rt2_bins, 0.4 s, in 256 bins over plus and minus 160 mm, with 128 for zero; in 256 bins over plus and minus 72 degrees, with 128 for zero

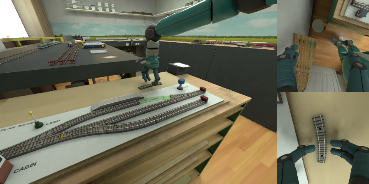R 498 -453 28, 2 -2 -100, 96 -27 2, 35, tips 0 -27 129, 12 25 131, -12 26 131. L 272 377 342, 0 0 -100, -9 -100 0, 126, tips 0 75 145, 12 -74 147, -12 -74 147. Base. Head -43 30. Camera 174 -62 256, 64 -59 -49, -68 -73 0

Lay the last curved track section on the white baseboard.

0 128 128 118 128 128 128 184 128 128 128 128 128 128 128 128 128 128 128 128 128 128 128 0 128 128 128 128 128 128 128 128 128 128 128 128 128 128
